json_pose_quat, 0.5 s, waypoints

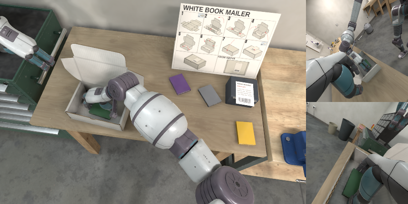R 653 44 893, 1 3 -100, 17 99 3, 95, tips 22 -2 153, 30 113 155, 6 114 155. L 703 243 1110, 17 -4 -98, 25 97 1, 37, tips 22 -29 153, 30 -87 155, 5 -87 155. Base. Camera 302 -221 1698, 46 5 -89, 15 -99 2
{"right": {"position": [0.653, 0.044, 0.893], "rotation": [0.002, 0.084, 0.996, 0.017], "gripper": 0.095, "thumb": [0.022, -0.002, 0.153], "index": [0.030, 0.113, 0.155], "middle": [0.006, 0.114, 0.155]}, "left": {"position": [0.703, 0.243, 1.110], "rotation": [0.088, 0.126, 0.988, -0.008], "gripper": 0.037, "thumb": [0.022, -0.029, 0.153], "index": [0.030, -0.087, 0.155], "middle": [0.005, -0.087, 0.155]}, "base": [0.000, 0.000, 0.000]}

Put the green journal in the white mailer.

{"right": {"position": [0.651, 0.044, 0.889], "gripper": 0.101, "thumb": [0.021, -0.006, 0.153], "index": [0.030, 0.118, 0.155], "middle": [0.006, 0.118, 0.155]}, "left": {"position": [0.703, 0.243, 1.109], "rotation": [0.087, 0.126, 0.988, -0.008], "middle": [0.006, -0.087, 0.155]}}
